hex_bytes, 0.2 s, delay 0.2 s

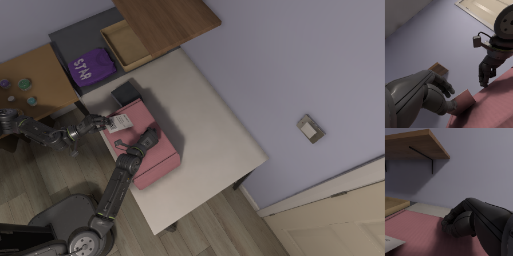R -188 983 430, -14 71 69, 83 -29 47, 0, tips 13 35 104, 20 42 105, 5 40 104, -8 34 51, -18 34 46. L -354 945 439, 75 57 34, -48 82 -31, 13, tips 12 -27 104, 19 -52 105, 6 -52 105, -8 -34 56, -18 -33 50. Base. Camera 1169, 0 91 41, 100 0 0

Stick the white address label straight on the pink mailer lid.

8488317B3800800800FFF80080080080080080080080080080080080080080080084C8018287E88007FDD5380880E800800800800800800800800800800800800800800800800
